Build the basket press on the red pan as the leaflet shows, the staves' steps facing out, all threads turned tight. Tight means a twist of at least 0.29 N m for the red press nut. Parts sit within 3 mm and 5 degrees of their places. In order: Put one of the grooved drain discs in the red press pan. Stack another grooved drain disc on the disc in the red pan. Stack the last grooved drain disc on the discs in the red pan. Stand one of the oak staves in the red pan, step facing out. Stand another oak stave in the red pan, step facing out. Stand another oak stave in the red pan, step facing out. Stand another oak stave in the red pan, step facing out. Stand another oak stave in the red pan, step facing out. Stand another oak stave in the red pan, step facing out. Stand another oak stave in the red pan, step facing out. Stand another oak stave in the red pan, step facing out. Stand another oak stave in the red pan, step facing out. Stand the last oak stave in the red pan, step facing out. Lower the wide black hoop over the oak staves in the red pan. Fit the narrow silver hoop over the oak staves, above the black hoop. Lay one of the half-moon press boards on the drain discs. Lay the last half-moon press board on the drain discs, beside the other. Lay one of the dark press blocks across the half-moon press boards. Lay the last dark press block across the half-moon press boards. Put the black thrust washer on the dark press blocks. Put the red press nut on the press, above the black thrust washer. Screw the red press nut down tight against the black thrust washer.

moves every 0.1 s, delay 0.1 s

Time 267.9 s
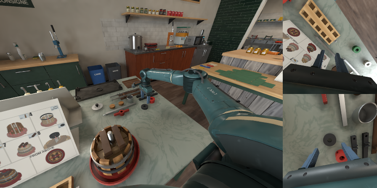C534 R509611395500600500452500588074e558543339 L377570243500600500459500409035e381537171

hold
hold
hold
hold
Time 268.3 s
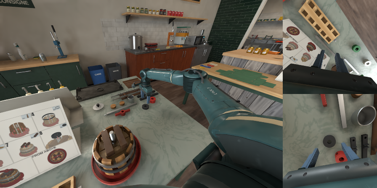C534 R509611395500600500452500588074e557543339 L377570243500600500459500409035e379537171

hold
R502505501
R504512502
R505521502
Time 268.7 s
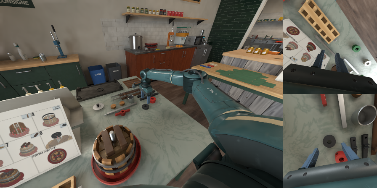C534 R509612395500600500452500588074e557544339 L377570243500600500459500409035e379537172

R504526502
R503523502
R501516501
R500509500
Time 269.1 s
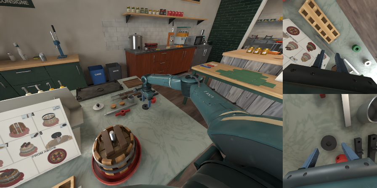C534 R511622396500600500452500588074e556548338 L377570243500600500459500409035e379537171

hold
hold
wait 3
R498505498
R496510496501500501500
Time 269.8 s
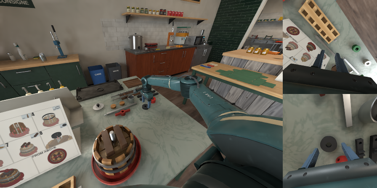C534 R511624396500600500452500588074e555550338 L377570243500600500459500409035e379537172

R497512496
R500510499500500500460
R500507500500500500460
R499504500500500500460
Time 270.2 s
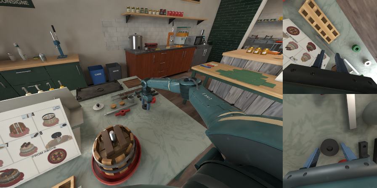C534 R510628395500600500452500587064e555552338 L377570243500600500459500409035e379537172

R500501500500500500460
R500501500500500500490
R500501500500500500490
R500501500500500500490
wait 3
R499491497
R497481493
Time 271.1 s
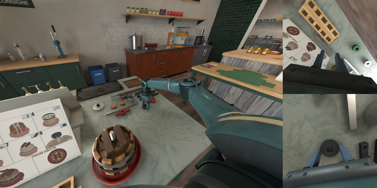C534 R510629395500600501452499587056e555552338 L377570243500600500459500409035e379537172

R492469481e517479500
R487462468e521476499
R483460457e521476498
R481463451e516480497
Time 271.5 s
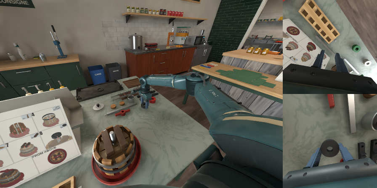C534 R508620389500600501452499587056e562545338 L377570243500600500459500409035e379537171

R479465448e512483497
R478466447e506484498
R478467446498501500500e500484499
R478468446
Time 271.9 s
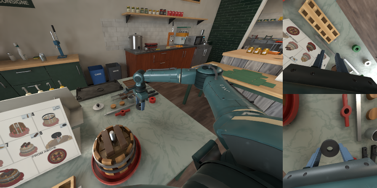C534 R499603366500600501452499587056e568537337 L377570243500600500459500409035e379537171

R477469445499500500500
R477469445
R477470444
R477471445e476481501
